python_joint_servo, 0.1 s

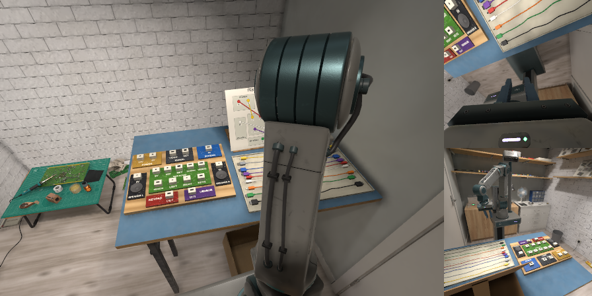R joints -2 16 -47 112 16 74 -28, 361 -212 1072, -15 24 -96, -41 -90 -16, 26. Torso joints 531. Base. Head -16 43. Camera 3 127 1548, 71 -20 -68, -28 -96 0
arm.servo_j([-0.029, 0.277, -0.818, 1.948, 0.272, 1.298, -0.496])
arm.gripper.move(0.026)
torso.move(0.531)
base.move(0.000, 0.000, 0.000)
head.move(-0.281, 0.747)

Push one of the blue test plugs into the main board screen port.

arm.servo_j([0.023, 0.409, -0.791, 1.876, 0.396, 1.369, -0.434])
